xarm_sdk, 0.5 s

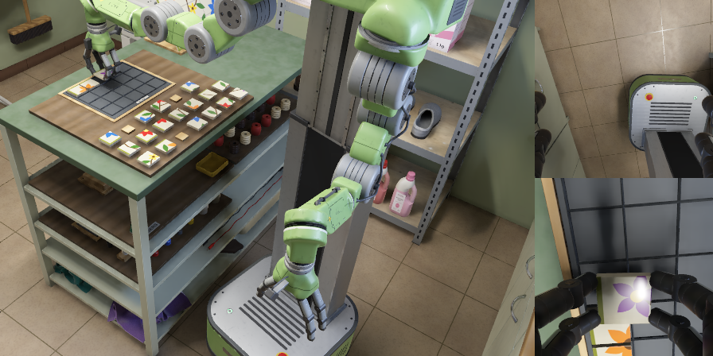R 138 -782 60, -1 1 -100, -14 99 1, 41, tips 18 -28 146, 18 29 146, -18 29 146, -18 -28 146. L 370 270 51, 0 0 -100, 0 -100 0, 126, tips 18 74 147, 18 -74 147, -18 -74 147, -18 74 147. Base. Camera 967 660 1034, -58 -48 -66, -69 72 8
right.set_servo_cartesian([138.1, -782.2, 59.8, 179.4, -0.2, -172.0])
right.set_gripper_position(278)
right.move_thumb(18.4, -28.3, 146.0)
right.move_index(18.4, 29.0, 145.9)
right.move_middle(-18.4, 28.8, 146.0)
right.move_ring(-18.4, -28.5, 145.9)
left.set_servo_cartesian([369.9, 270.2, 50.8, -180.0, 0.1, 0.0])
left.set_gripper_position(850)
left.move_thumb(18.4, 74.0, 146.6)
left.move_index(18.4, -74.1, 146.5)
left.move_middle(-18.4, -74.1, 146.5)
left.move_ring(-18.4, 74.1, 146.5)
base.move(0.0, 0.0, 0.0)

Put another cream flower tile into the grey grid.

right.set_servo_cartesian([137.0, -786.3, 55.9, 180.0, -0.2, -169.1])
right.set_gripper_position(177)
right.move_thumb(18.4, -13.3, 142.0)
right.move_index(18.4, 6.2, 138.5)
right.move_middle(-18.4, 6.1, 138.8)
right.move_ring(-18.4, -6.0, 138.7)
left.set_servo_cartesian([369.7, 270.9, 50.1, -180.0, 0.0, 0.0])
base.move(0.1, 0.0, 0.0)
